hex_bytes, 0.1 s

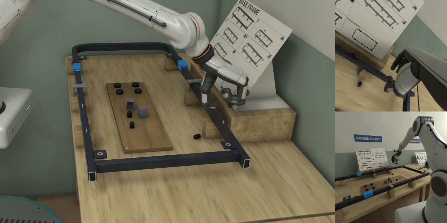R 202 623 1258, 4 100 0, 97 -4 23, 14, tips 24 41 155, 25 90 156, 8 62 105, -14 57 94, -30 55 85. Base. Camera 764, 3 45 89, 100 -6 0

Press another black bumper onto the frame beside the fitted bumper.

800800800800800800E8F800800800800800800800800800800800800800800800800800800
